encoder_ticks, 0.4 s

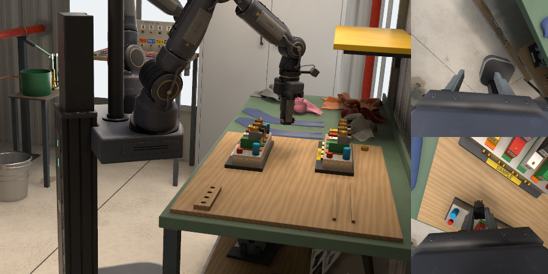R joints -5 24 -17 100 -16 54 -2, 453 -301 128, 0 0 -100, 1 -100 0, 23. L joints 26 2 7 115 -23 58 3, 336 359 168, 0 0 -100, 18 -98 0, 70. Torso joints 540. Base. Camera -491 -1883 562, 37 89 -27, 93 -38 4
1989,2322,1854,3186,1867,2662,2028,23,2347,2074,2131,3354,1786,2712,2079,70,540,0,0,2048

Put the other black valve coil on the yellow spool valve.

1850,2206,1799,3291,1849,2708,2428,19,2347,2075,2131,3353,1786,2712,2080,70,540,0,0,2048
